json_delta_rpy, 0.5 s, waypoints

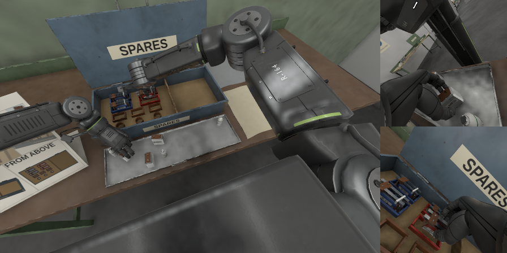R 618 1 95, 9 0 -100, 100 -1 9, 21, tips 13 20 105, 20 53 106, 5 54 105, -8 36 47, -18 35 42. L 389 138 47, -4 -4 -100, 75 66 -6, 39, tips 13 -14 104, 20 -65 106, 5 -65 106, -8 -33 55, -18 -33 50. Base. Head -20 58. Camera 119 -22 545, 49 -18 -85, -34 -94 0

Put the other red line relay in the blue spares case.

{"right": {"position": {"x": 3.3, "y": -1.3, "z": -10.1}, "rotation": {"roll": 1.4, "pitch": 0.1, "yaw": -0.5}, "grip": 0.08, "thumb": {"thumb_x": 2.3, "thumb_y": 22.9, "thumb_z": -6.9}, "index": {"index_x": -2.1, "index_y": -14.0, "index_z": -5.0}, "middle": {"middle_x": 0.0, "middle_y": -9.6, "middle_z": -3.7}, "ring": {"ring_x": -0.1, "ring_y": -0.3, "ring_z": 0.2}, "little": {"little_x": 0.3, "little_y": 0.0, "little_z": 0.0}}, "left": {"position": {"x": 0.1, "y": 0.1, "z": -0.1}, "thumb": {"thumb_x": 0.1, "thumb_y": -0.3, "thumb_z": 0.0}, "index": {"index_x": 0.0, "index_y": 0.4, "index_z": 0.0}, "middle": {"middle_x": 0.0, "middle_y": -0.1, "middle_z": 0.0}, "ring": {"ring_x": 0.0, "ring_y": -0.2, "ring_z": -0.6}, "little": {"little_x": 0.2, "little_y": 0.1, "little_z": 0.0}}, "base": {"forward": -0.1, "left": 0.0, "turn_left": 0.0}}
